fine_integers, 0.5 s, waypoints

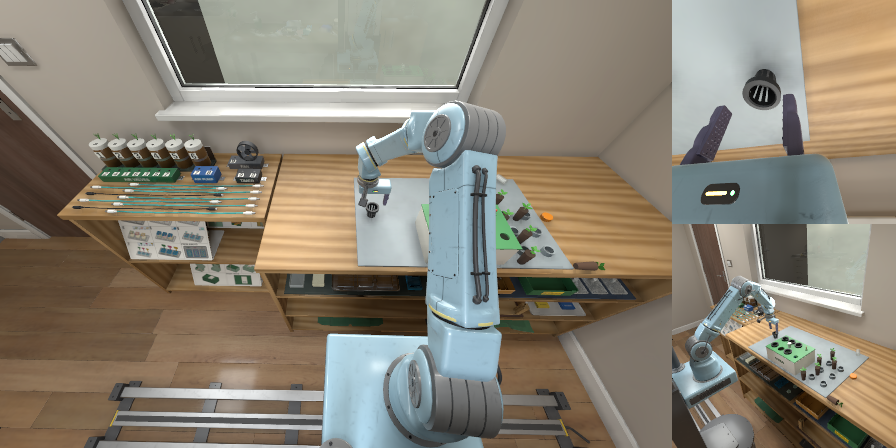R 615 101 91, -1 0 -100, -2 100 0, 64. Base. Camera 16 187 698, 63 2 -78, 3 -100 0
61469,10073,9117,241,-31317,-59,6426,0,0,0

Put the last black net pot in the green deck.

61669,10078,8117,263,-31405,-89,6427,2,-9,0
